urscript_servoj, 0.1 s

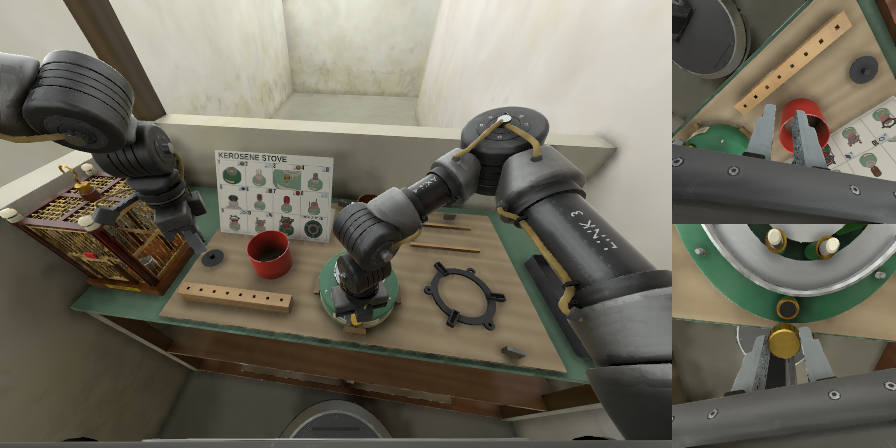R joints 99 2 -111 125 -68 -4 18, 355 -50 110, 0 0 -100, 21 -98 0, 33. L joints 130 41 -121 124 -71 23 108, 438 291 284, 0 0 -100, 87 49 -1, 20. Torso joints 752. Base. Head 0 45. Camera 131 0 651, 70 0 -71, 0 -100 0
servoj([1.7273, 0.0350, -1.9390, 2.1748, -1.1851, -0.0676, 0.3116]) # right
rq_move(179) # right
servoj([2.2729, 0.7217, -2.1075, 2.1710, -1.2444, 0.4023, 1.8821]) # left
rq_move(210) # left
set_torso([0.752])
set_base([0.000, 0.000, 0.0000])
set_head([-0.0020, 0.7886])

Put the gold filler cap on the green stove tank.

servoj([1.7319, 0.0509, -1.9608, 2.1359, -1.1681, -0.0655, 0.2477]) # right
rq_move(254) # right
set_base([0.000, 0.000, -0.0003])
